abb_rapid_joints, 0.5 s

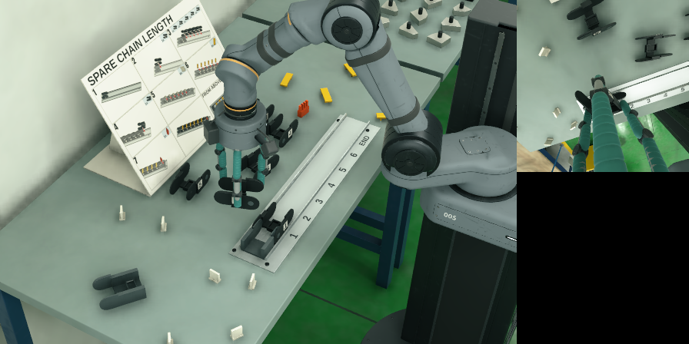R joints 50 23 21 112 -14 54 -20, 258 -438 102, 1 -1 -100, -92 -39 0, 75. Torso joints 717. Base. Camera 1333 216 1272, -65 -37 -67, -49 87 0
MoveAbsJ [50.3,22.7,20.7,112.4,-14.0,53.8,-20.1], vmax, fine, tool0;
g_MoveTo 74.8;
Set_torso [717.3];
Set_base [0.0,0.0,0.0];

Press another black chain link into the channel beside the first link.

MoveAbsJ [43.0,36.5,17.3,120.4,-12.8,49.0,23.8], vmax, fine, tool0;
g_MoveTo 66.0;
